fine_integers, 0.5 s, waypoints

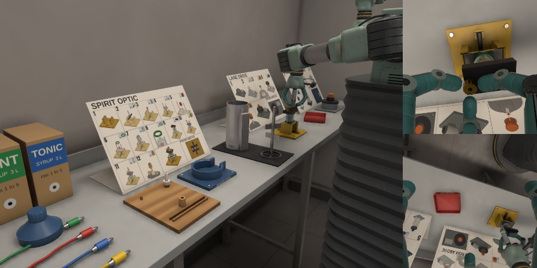R 394 -383 371, 0 0 -100, 0 100 0, 142, tips 0 -82 147, 71 41 147, -71 41 147. L 533 -113 130, 0 0 -100, -55 84 0, 24, tips 0 19 132, 17 -10 132, -17 -10 132. Base. Camera -298 1084 458, 75 -58 -32, -61 -79 -1
39375,-38273,37092,-5,-31406,-45,14210,0,-8183,14668,7070,4080,14674,-7071,4081,14674,53331,-11311,13026,8979,-30092,-76,2352,0,1942,13203,1709,-971,13238,-1749,-1010,13245,0,0,0

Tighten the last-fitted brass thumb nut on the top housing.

39369,-38284,37093,-5,-31405,-39,14210,0,-8180,14669,7068,4079,14675,-7068,4079,14675,53323,-11310,13013,8943,-30103,-74,888,0,1275,13252,961,-583,13245,-1214,-631,13257,2,2,0
